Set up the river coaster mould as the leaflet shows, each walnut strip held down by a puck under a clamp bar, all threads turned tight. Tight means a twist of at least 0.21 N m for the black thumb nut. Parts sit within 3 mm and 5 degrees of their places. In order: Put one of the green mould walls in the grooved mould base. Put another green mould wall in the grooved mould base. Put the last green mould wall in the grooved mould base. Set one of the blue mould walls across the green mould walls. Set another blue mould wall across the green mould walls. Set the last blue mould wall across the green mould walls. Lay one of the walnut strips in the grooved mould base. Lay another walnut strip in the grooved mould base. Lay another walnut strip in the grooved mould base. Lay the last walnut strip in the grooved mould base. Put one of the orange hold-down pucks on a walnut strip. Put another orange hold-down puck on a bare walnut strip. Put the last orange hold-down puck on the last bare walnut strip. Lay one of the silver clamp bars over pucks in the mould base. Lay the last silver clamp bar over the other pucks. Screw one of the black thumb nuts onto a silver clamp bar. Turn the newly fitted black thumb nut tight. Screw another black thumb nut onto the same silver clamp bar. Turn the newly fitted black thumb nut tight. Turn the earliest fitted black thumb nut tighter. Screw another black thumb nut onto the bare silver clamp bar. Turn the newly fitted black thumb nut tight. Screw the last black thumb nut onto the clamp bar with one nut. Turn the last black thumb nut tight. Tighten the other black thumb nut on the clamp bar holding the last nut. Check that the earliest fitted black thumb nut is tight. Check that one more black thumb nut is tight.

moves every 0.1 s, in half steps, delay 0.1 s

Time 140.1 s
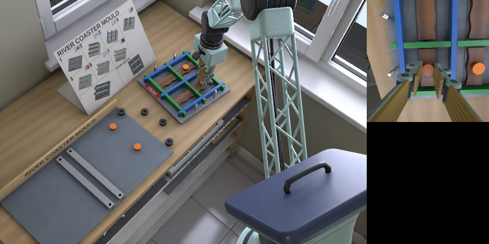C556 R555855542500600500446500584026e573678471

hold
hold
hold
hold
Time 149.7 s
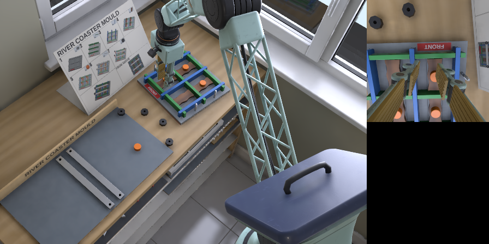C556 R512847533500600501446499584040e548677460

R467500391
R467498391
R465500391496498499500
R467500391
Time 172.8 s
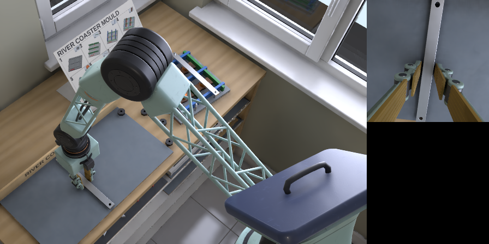C556 R445861421500600500564500577027e494672399

hold
hold
hold
R500482500
R500464500
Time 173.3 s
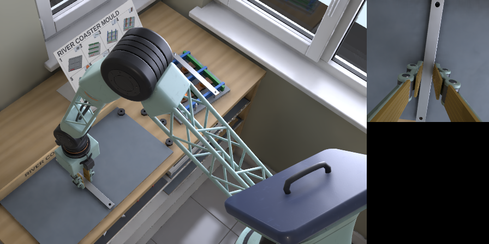C556 R445861421500600500564500577023e495671398

R500446500
R500442502
R506440509
R515446521
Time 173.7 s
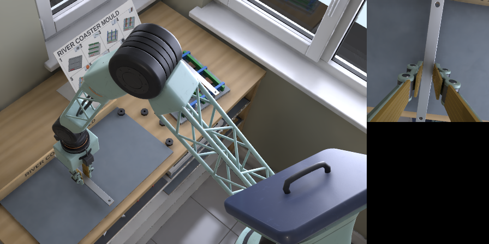C556 R444852421500600500564500577023e500665396

R534462550500502500500
R554478574
R563490588498504500500
R565496590500504498500
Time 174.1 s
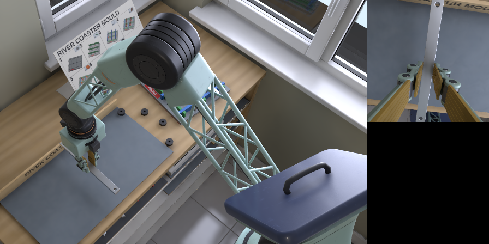C556 R453843433499600500565501576023e511659403

R565500590502504498500
R567500587503504497500
R567500589
R565500590503502497500
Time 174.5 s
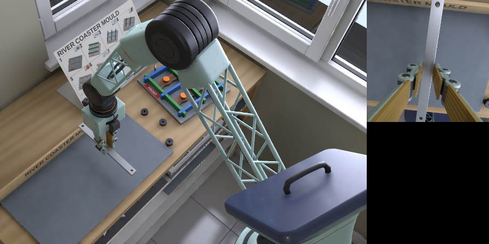C556 R467842452499600498567502574023e520659416

R565500590503504497500
R565500588
R565500588503504497500
R565500590
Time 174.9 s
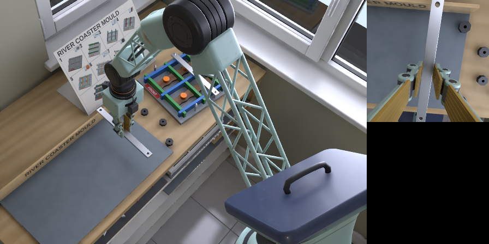C556 R480843471499600499569502573023e529660427

R565500590503504497500
R565500590
R563498590
R565500590503504497500
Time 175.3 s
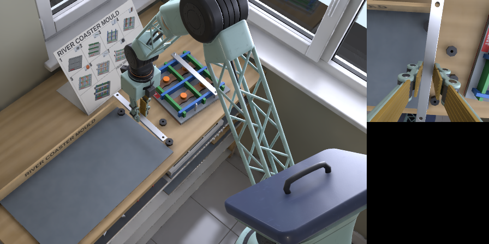C556 R492843488499600499570502571023e535662435

R563500590
R565500590504504499500
R565498590
R563500590504504499500
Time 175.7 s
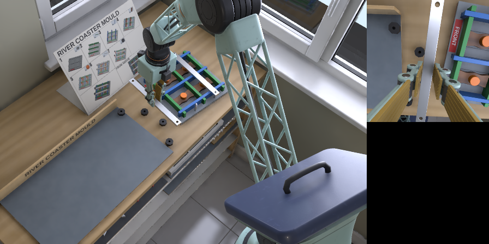C556 R506843507499600499572501570023e544665446

R560502585
R557502579
R548502567503502497500
R537506553
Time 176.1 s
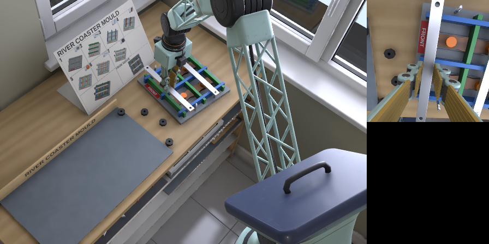C556 R519843525499600499573502568023e553669455

R522512534503502497500
R512512518
R504508507
hold
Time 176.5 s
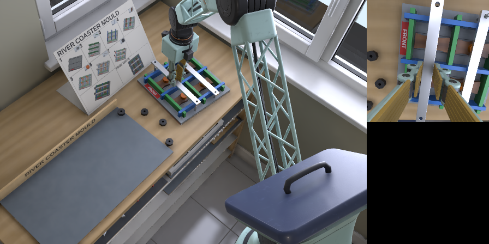C556 R525845533500600499574500567023e556673460

hold
R500500498
hold
hold
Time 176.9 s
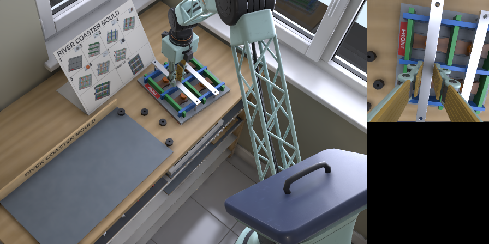C556 R525845533500600500574500567023e556673460

R500502500
R500506500
R500510500
R500510500
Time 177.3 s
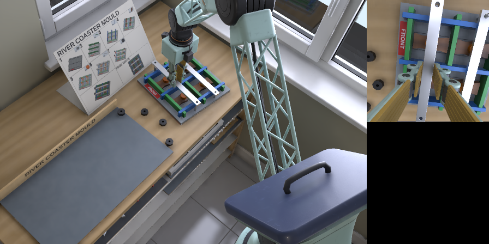C556 R525846533500600500574500567023e556674461

R500510500
R500510498
R500510498
R500510500
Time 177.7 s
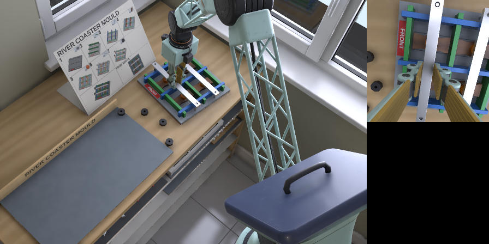C556 R525849533500600500574500567023e555675462

R500510500
R500510500
R500510500
hold
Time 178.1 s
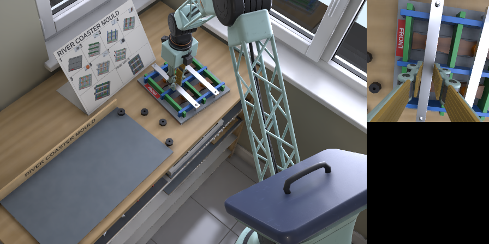C556 R525851533500600500574500567023e555676463

R500502500
hold
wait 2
R500502500500500500511
hold
